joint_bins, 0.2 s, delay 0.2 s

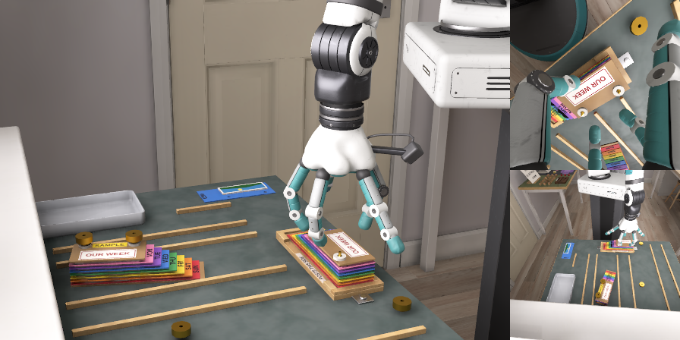R joints -50 30 131 0 19 27, 307 290 842, 0 0 -100, 92 39 0, 73, tips 0 -45 147, 107 -35 135, 26 36 147, -26 36 147, -112 -36 130. Torso joints 711. Base. Camera 386 1228 1264, 4 -94 -34, -100 -4 0

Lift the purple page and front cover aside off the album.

128 128 128 128 128 128 118 128 128 128 128 128 128 128 128 128 128 128 128 127 127 127 128 128 128 128
